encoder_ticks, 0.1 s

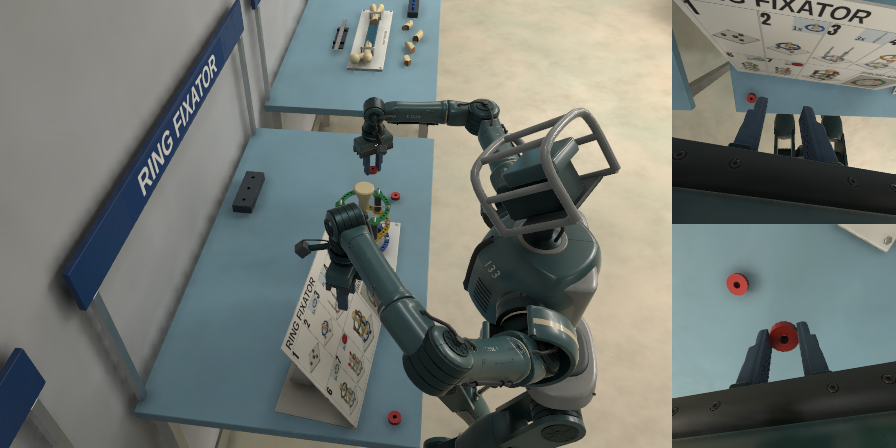R joints 112 75 -110 85 -85 92 -119, 443 -499 110, 1 -1 -100, 79 61 0, 29. L joints 138 36 -111 97 -52 96 46, 411 159 302, 0 0 -100, -16 -99 -1, 36. Torso joints 351. Base. Camera 270 914 1245, 15 -71 -69, -98 -18 -3
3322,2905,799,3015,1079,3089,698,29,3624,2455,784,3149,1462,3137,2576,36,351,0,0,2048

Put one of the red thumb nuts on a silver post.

3369,2894,831,3066,1101,3165,575,0,3624,2455,784,3149,1461,3137,2576,36,351,0,0,2048
